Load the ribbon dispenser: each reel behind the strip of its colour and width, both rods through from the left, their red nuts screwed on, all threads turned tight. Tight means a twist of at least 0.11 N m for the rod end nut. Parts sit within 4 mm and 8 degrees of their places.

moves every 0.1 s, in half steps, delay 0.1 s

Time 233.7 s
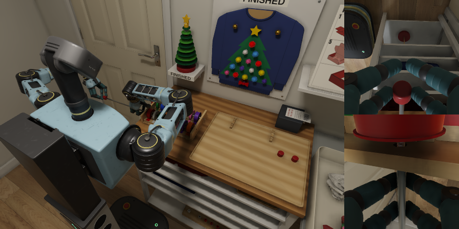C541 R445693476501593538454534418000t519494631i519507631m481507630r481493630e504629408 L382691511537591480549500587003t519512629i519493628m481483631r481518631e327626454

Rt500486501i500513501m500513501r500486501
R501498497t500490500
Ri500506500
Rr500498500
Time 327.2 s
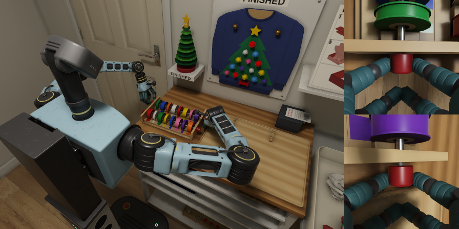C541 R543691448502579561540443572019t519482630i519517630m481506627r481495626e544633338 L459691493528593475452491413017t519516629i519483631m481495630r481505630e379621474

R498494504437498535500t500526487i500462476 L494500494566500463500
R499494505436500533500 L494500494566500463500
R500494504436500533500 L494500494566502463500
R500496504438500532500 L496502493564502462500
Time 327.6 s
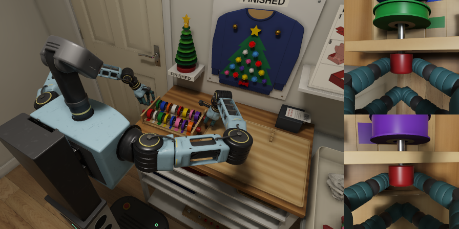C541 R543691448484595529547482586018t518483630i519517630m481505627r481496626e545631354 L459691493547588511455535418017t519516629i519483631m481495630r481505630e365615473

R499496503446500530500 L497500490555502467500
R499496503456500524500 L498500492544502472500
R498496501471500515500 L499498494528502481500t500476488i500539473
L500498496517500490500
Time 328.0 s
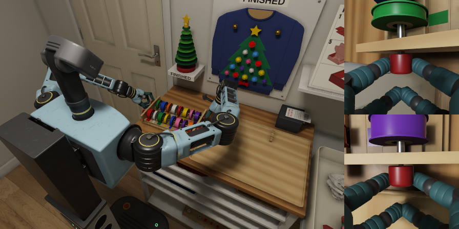C541 R543691448467594497547519586018t518483630i519517630m481505627r481496626e537631377 L459691493562570536464566434017t519516629i519483631m481495630r481505630e355621471

hold
L501498497503500498500
hold
hold
Rt500516494i500475488m500483490r500517490 L501498497500500500500
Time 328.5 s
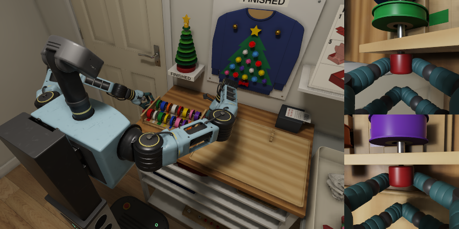C541 R543691448466594495546521586018t518483630i519517630m481505627r481496626e536631378 L459691493563567538465569436017t519516629i519483631m481495630r481505630e354622471

R498496497505502497500t500503500i500495499m500497499r500503499 L499498498497500502500
R498496497515502491500t500498500i500502500m500502500r500498500 L499498498486500508500
R497498495529500485500t500497500i500504500m500503500r500497500 L500498500473500516500e529466506
R499500494542500477500 L501498502457500526500e535466507
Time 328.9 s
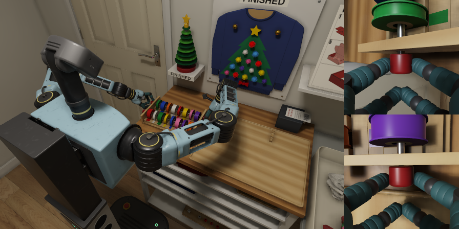C541 R543691448469595500547516587023t518480630i519520631m481508627r481493627e538631376 L459691493562570535463565433017t519516629i519483631m481495630r481505630e355621471

R498500492555500472500m500502500r500498500 L500496504442500532500e547476509
R498500492567500464500t500501499m500503500r500497500 L500496504430500539500
R495500491574500460500t501500500m500509502r500490502 L504498502422500542500
R493500492578500458500m500510503r500489503 L505498501416500543500
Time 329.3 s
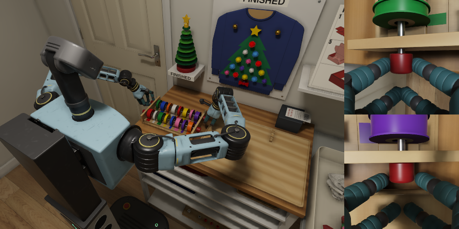C541 R543691448489593535546473584026t518480630i519522631m481512628r481489627e545631353 L459691494542590504453525415016t519516629i519483631m481495630r481505630e365616473

R491498493579500460500t500499501i500499500m500505503r500495503 L505498501415500541500
R490498494570498465500t500503501i500496500m500500502 L504498500424500536500
R490498494558498472500r500502502 L503498498439500530500
R491498496533498485500t500504501i500496501m500497501r500503501 L502498496468498517500
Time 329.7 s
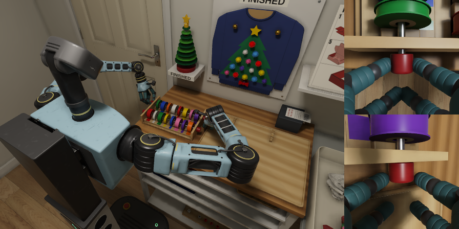C541 R543691448508572569536433565023t518480631i519520631m481516631r481484631e544633336 L459691493522590462453476415017t519516630i519484630m481495630r481505630e384623474

R493496497504498500500t500502499i500497499m500498499r500502499 L500498496497498502500
R497496499476498514500t500512495i500480492m500482492r500517492 L495500496527498486500
R499496503456500524500t500522489i500466482m500469482r500530482e508482560 L493500497548500476500
R498494504444500531500t500527486i500462476m500467477r500533477 L492498495560500469500
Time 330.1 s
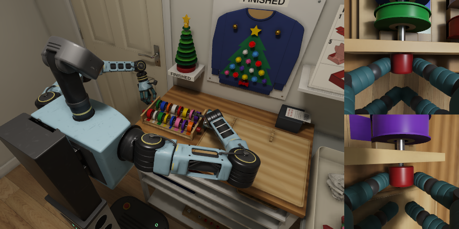C541 R543691448506573568537435567020t518482631i519518631m481507627r481493627e544633335 L459691493524591466453480414017t519516629i519483630m481495630r481505630e384623474

R498494504439498534500t500525487m500474482r500526482 L492498495565500464500
R498494504437498535500t500526487i500461475m500474481r500527481 L494500494566500463500
R499494503437498535500 L494500494566500463500
R500494504436500533500 L494500494566500463500
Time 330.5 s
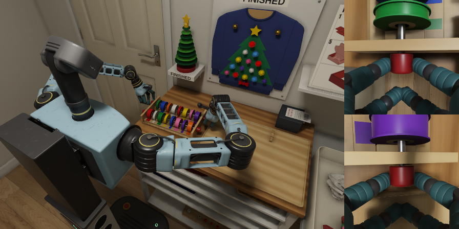C541 R543691448489592538546470584019t519483630i519518630m481505626r481495626e545630349 L459691493542591501453523415017t519516629i519483630m481495630r481505630e368617473

R500496504436500533500 L495502491564502462500
R500496504445500528500 L497500490557502466500
R499496503456500524500t500523489i500464479m500476484r500524484 L498500492546502472500
R498496501471500515500t500511496i500482493m500488494r500512494 L499498494531502482500
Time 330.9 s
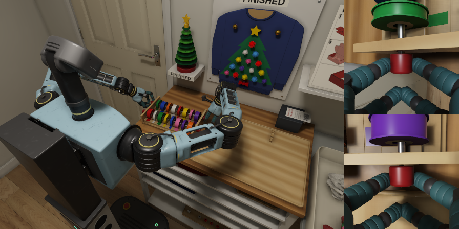C541 R543691448471596505548510587019t518483630i519518630m481505626r481495626e541630369 L459691493559575531461559430017t519516629i519483630m481495630r481505630e358618472

Rt500499500i500501500m500501500r500499500
R499498498504500495500t500498500i500503500m500502500r500498500 L499498498496500500500
R498498497521500488500t500497500i500504500m500503500r500497500 L499498498480500510500
R499500494538502477500 L498498501462500523500i501539473e539452507
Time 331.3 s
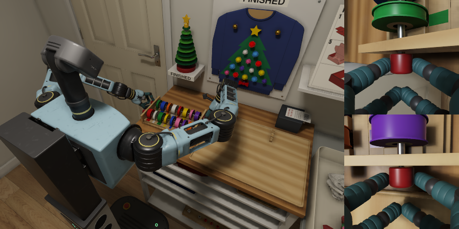C541 R542691449469595500547515587025t518480630i519521631m481507627r481492627e539630374 L459691493561571534463564433017t519516629i519483630m481495630r481505630e355620471

R498500492553502471500i500501500m500502500 L500496504447498532500e547464509
R497500490564500467500i500499500r500499500 L500496504434498537500e558488512
R495500491572500461500i500499500m500508502r500492502 L502498503424498541500
R493500492576500459500m500510503r500490503 L503498501418500542500
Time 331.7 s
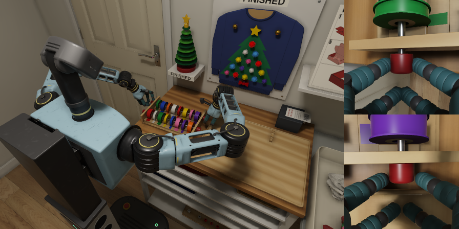C541 R543691448488594532547477585026t518479630i519522631m481510628r481490627e545630354 L459691494544589507454529416017t519516629i519483630m481495630r481505630e364617473

R492500495578500458500t500499501i500501500m500510503r500489503 L503498501413500542500t499476489i501539473
R491498493573498463500t500503501i500496500m500500502r500500502 L504498500420500538500i501539473
R490498494563496469500m500498502r500502502 L504498500433500533500i501539473
R490498494542496480500t500504500m500497501r500503501 L502498496457500521500i501538473
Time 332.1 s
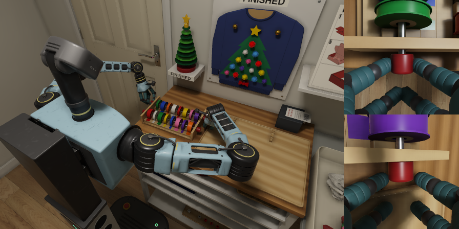C541 R543691448506576565538438569024t518480631i519520631m481517630r481483630e545632340 L459691493525592469453483414017t518517630i519484630m481495630r481505630e378621474

R491496496511498496500t500501500i500499500m500501500r500499500 L500498496489500504500i501538474
R496496500483500510500t500510496i500485494m500487494r500513494 L497500495517500490500i501538474
R497496502461500521500t500520491i500470485m500472485r500528485e507482551 L493500497542500477500
R498496504447500529500t500528486i500461476m500464476r500536476 L492498495557498471500
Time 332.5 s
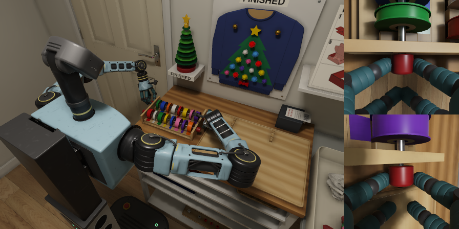C541 R543691448506575566538437568020t518482630i519518630m481506627r481494627e545632337 L459691493524591467452481414017t518517630i519484630m481495630r481505630e381623474

R498494504441498533500t500526486m500473481r500527481 L492498495565500464500
R499494503437498535500t500527486i500461476 L494498494566500463500
R499494503437498535500t500526487 L494500494566500463500
R500494504437500535500 L494500494566500463500
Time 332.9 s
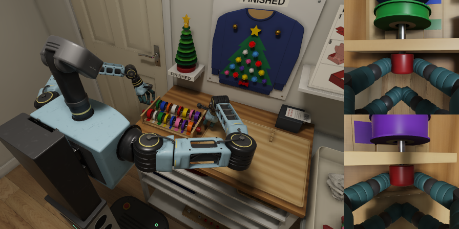C541 R543691448489592536546473584018t518483630i519518630m481505627r481495627e545629352 L459691493543590503454525415017t518517630i519484630m481495630r481505630e365617473

R500496504437500535500 L495502491565502464500
R500496504441500530500 L497502490558502465500
R499496503452500524500 L497502490550502470500
R498496501466500518500 L498500492536502478500
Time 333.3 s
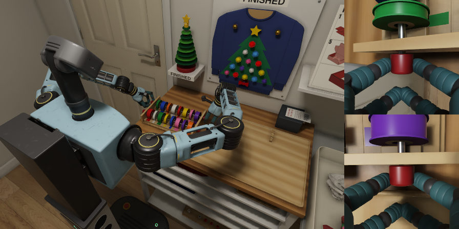C541 R543691448472596507548508588018t518483630i519518630m481505627r481495627e541630368 L459691493558576529460557428017t518517630i519484630m481495630r481505630e358618472

R497498499480500510500 L500500496522502487500
hold
L498498497
hold
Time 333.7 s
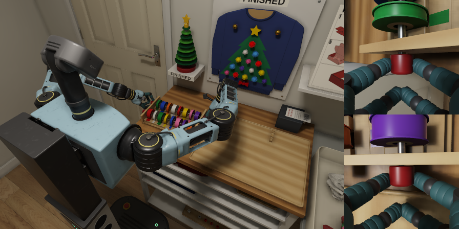C541 R542691448466594495547521586018t518483630i519518630m481505627r481495627e537630378 L459691493563567538465569436017t518517630i519484630m481495630r481505630e354623471

hold
R497498499502500499500t500521491i500467482m500478486r500522486 L498498497498500501500t500475487i501538474
R497498499505500497500t500508497i500486495m500491495r500509495 L498498497497500502500
R498498497515500491500t500499500i500501500m500501500r500499500 L499500498486500508500
R497500495527500484500t500497500i500503500m500503500r500497500 L499500498474500515500
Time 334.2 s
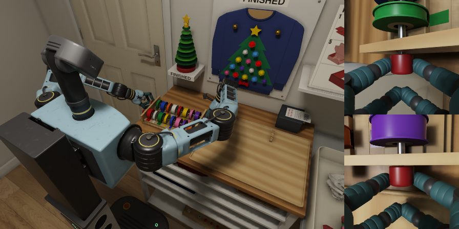C541 R542691448467595498547518586021t518481630i519519631m481506627r481494627e538630376 L459691493563569536464567435017t518517630i519484630m481495630r481505630e354622471

R498500492544502476500t500497500i500504500m500503500r500497500 L498498501457498526500e547450509
R498500492557500471500 L499498503442498535500
R497500490566500466500i500501500m500503501r500497501 L500496504430498539500
R496500493572500461500m500509502r500491502 L503498505422500542500
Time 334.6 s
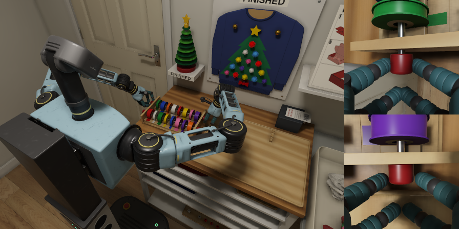C541 R543691448481596521548491587027t518479630i519522631m481509627r481491627e543629364 L459691493551584518457543421017t518516630i519483630m481495630r481505630e359616472

R492500495576500459500m500511503r500489503 L504498502418502542500
R491498496579500457500t501500501i500499500m500505503r500495503 L504498502413502542500
R490498494572498464500t501503501i500496500m500500502r500500502 L503498501422500537500
R487498494558496472500 L503498498439500530500
